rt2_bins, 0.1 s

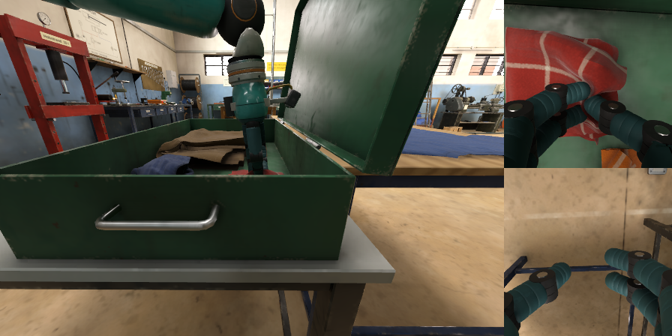R 242 -480 39, 1 0 -100, 0 100 0, 29, tips 0 -23 145, 12 22 147, -12 23 146. L 504 -12 52, 1 -12 -99, -100 0 -1, 0, tips 0 6 144, 12 -6 145, -12 -7 146. Base. Head 0 20. Camera 186 0 170, 94 0 -34, 0 -100 0

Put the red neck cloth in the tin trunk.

0 128 128 128 128 128 128 197 128 128 128 128 128 128 128 128 128 127 128 126 128 128 128 255 128 133 130 128 124 129 128 124 129 128 128 128 128 128
